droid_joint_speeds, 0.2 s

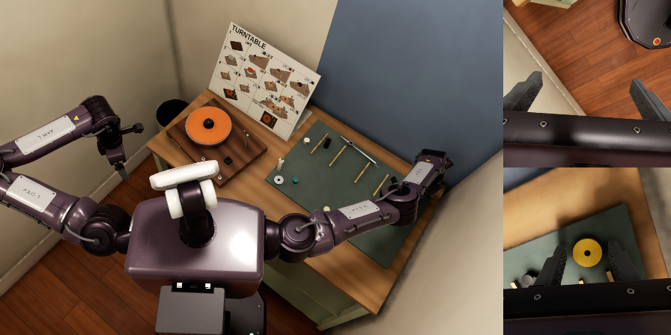R joints 87 72 -123 38 -52 20 121, 410 -765 31, 14 -19 -97, -80 -60 0, 52. L joints 134 68 -129 125 -84 14 72, 384 300 189, 0 0 -100, -94 -34 0, 110. Torso joints 756. Base. Camera -204 -79 1293, 47 -4 -88, 3 -100 6

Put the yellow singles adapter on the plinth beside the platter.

[-0.10, -0.03, 0.02, -0.03, 0.08, 0.03, 0.05, 0.53, 0.00, 0.00, 0.00, 0.00, 0.00, 0.00, 0.00, 0.00, 0.000, 0.000, 0.000, 0.00]
